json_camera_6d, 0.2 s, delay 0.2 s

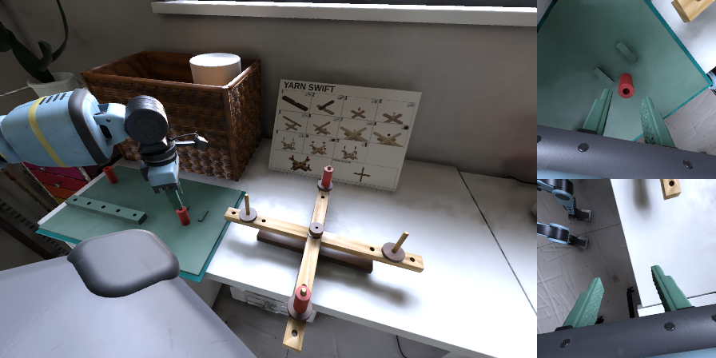R 414 187 282, -34 63 70, 31 -63 71, 62. L -224 47 554, 1 75 66, 27 63 -73, 37. Base. Head 39 41. Camera 508, 0 -75 -66
{"right": {"position": [0.414, 0.187, 0.282], "rotation": [-0.889, -0.457, -0.020, 0.307, -0.628, 0.715], "gripper": 0.062}, "left": {"position": [-0.224, 0.047, 0.554], "rotation": [0.962, -0.183, 0.201, 0.272, 0.630, -0.727], "gripper": 0.037}, "base": [0.000, 0.000, 0.000], "head": [0.688, 0.722]}

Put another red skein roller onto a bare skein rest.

{"right": {"position": [0.414, 0.188, 0.282], "rotation": [-0.889, -0.457, -0.020, 0.307, -0.628, 0.715], "gripper": 0.062}, "left": {"position": [-0.226, 0.051, 0.559], "rotation": [0.962, -0.183, 0.203, 0.273, 0.632, -0.725], "gripper": 0.037}, "base": [0.000, 0.000, 0.000], "head": [0.688, 0.722]}
